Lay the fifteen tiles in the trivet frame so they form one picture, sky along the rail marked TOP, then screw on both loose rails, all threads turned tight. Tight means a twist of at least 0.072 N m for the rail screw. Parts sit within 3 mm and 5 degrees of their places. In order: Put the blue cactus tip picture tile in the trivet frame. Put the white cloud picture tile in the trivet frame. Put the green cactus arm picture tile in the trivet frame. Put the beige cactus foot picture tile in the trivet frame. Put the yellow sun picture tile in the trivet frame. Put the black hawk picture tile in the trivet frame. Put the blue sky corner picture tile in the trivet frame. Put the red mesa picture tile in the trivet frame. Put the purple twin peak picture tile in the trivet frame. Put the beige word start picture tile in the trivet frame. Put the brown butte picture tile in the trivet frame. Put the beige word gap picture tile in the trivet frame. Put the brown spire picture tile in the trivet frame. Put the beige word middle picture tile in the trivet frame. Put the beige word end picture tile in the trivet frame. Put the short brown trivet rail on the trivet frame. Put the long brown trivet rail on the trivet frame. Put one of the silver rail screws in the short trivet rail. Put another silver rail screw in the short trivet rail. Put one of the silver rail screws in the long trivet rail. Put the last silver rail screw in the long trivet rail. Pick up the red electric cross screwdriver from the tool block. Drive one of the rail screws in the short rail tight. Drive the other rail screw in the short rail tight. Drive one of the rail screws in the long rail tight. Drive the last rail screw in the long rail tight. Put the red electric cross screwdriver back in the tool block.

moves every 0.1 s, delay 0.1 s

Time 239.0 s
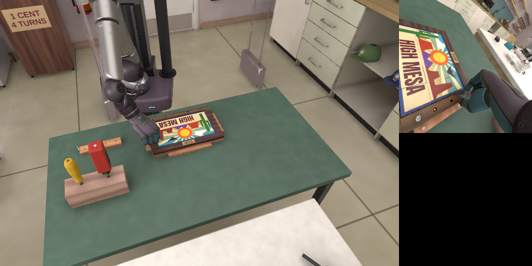C547 R454697423500600500585500447005t515532625i517559625m507544572r490540564l479539557e415591503

Rt500498500i499505500m500500502r500500502l500500502
hold
Rt500501500
Rm500500501
R499498501
R499496501
R499493501
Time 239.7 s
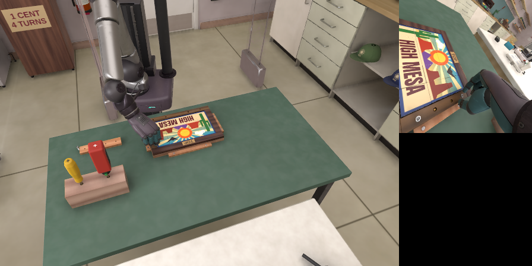C547 R454697423500600500585500447009t515530625i516563625m507544574r490540566l478539559e415591503

R500490501
R497488500
R485489500
R469491500
R450495499
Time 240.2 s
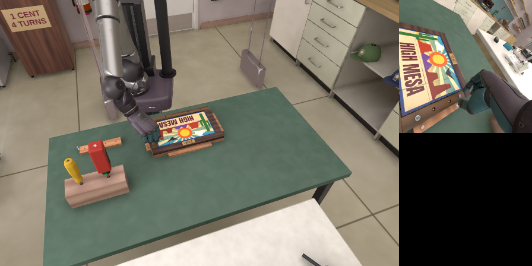C547 R452693423500600500585500447009t515530625i516563625m507544574r490540566l478539559e416591506

R435497499
R425499498
R419499499
R417499499
R417500499
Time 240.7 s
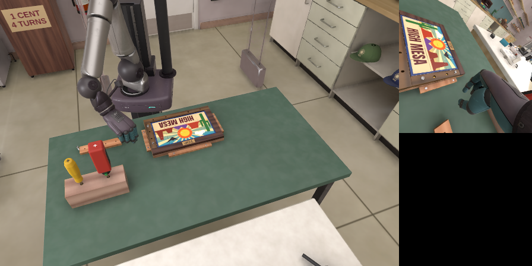C547 R430692422500600499585499447009t515530625i516563625m507544574r490540566l478539559e414591506

R419500499
R423502499
R435506500
R449511500
R469512500
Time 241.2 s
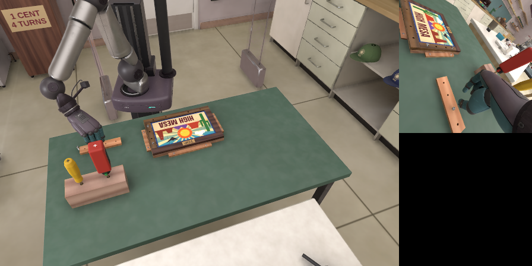C547 R398693421501600500585499447009t515530625i516563625m507544574r490540566l478539559e403594498

R484510500
hold
hold
hold
R500500501
